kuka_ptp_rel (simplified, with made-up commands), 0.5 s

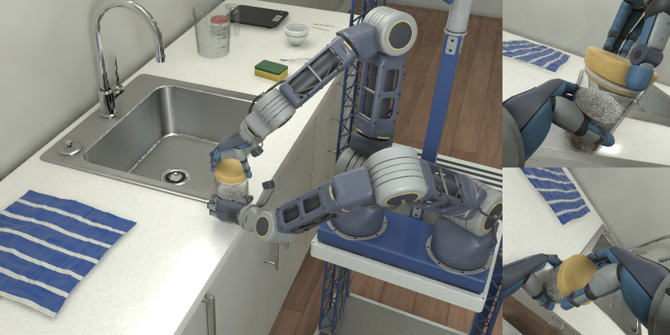R joints 11 -18 -32 137 -54 42 78, 372 -420 147, -1 0 -100, 9 -100 -1, 78, tips 12 -7 104, 18 85 105, 3 84 105, -10 80 102. L joints -23 51 43 104 90 33 -74, 375 -424 58, -83 -42 -37, -46 89 0, 78, tips 14 12 102, 18 -79 107, 4 -78 106, -10 -77 103. Torso joints 604. Camera 1443 168 1019, -73 -36 -58, -45 89 0

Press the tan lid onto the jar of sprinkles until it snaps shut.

R: PTP_REL {A1 0.49, A2 1.21, A3 -0.28, A4 1.11, A5 -1.05, A6 -1.97, A7 1.42}
R: GRIP(62.9)
L: PTP_REL {A1 0.06, A2 0.03, A3 0.05, A4 0.04, A5 0.13, A6 0.07, A7 -0.21}
L: GRIP(62.9)
L: SET_ring({ring_x 0.6, ring_y -0.3, ring_z 0.0})
